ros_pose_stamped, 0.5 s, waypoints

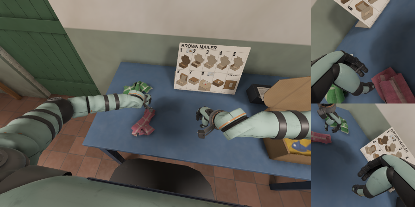R 344 -139 212, 0 0 -100, 97 25 0, 20, tips 13 23 104, 18 55 105, 4 56 106. L 499 126 53, 0 0 -100, -98 19 0, 24, tips 12 -21 104, 18 -58 105, 4 -58 105. Base. Head 9 54. Camera 74 10 704, 56 9 -82, 15 -99 0
right_pose: {position: {x: 0.3436, y: -0.1388, z: 0.2119}, orientation: {x: -0.610, y: -0.792, z: 0.002, w: 0.000}}
right_gripper: {position: 0.0202}
right_thumb: {thumb_x: 0.0127, thumb_y: 0.0230, thumb_z: 0.1043}
right_index: {index_x: 0.0179, index_y: 0.0554, index_z: 0.1051}
right_middle: {middle_x: 0.0036, middle_y: 0.0561, middle_z: 0.1056}
left_pose: {position: {x: 0.4987, y: 0.1261, z: 0.0528}, orientation: {x: 0.636, y: -0.772, z: -0.002, w: 0.000}}
left_gripper: {position: 0.0240}
left_thumb: {thumb_x: 0.0122, thumb_y: -0.0211, thumb_z: 0.1042}
left_index: {index_x: 0.0177, index_y: -0.0578, index_z: 0.1055}
left_middle: {middle_x: 0.0037, middle_y: -0.0575, middle_z: 0.1049}
base: {forward: 0.0000, left: 0.0000, turn_left: 0.000}
head: {pan: 0.149, tilt: 0.948}

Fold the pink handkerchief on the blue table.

right_pose: {position: {x: 0.3435, y: -0.1386, z: 0.2118}, orientation: {x: -0.610, y: -0.792, z: 0.002, w: 0.000}}
right_gripper: {position: 0.0205}
right_thumb: {thumb_x: 0.0126, thumb_y: 0.0223, thumb_z: 0.1044}
right_middle: {middle_x: 0.0036, middle_y: 0.0560, middle_z: 0.1056}
left_pose: {position: {x: 0.4985, y: 0.1272, z: 0.0447}, orientation: {x: 0.636, y: -0.772, z: -0.001, w: 0.000}}
left_gripper: {position: 0.0243}
left_thumb: {thumb_x: 0.0124, thumb_y: -0.0210, thumb_z: 0.1042}
left_index: {index_x: 0.0177, index_y: -0.0578, index_z: 0.1054}
left_middle: {middle_x: 0.0037, middle_y: -0.0582, middle_z: 0.1049}
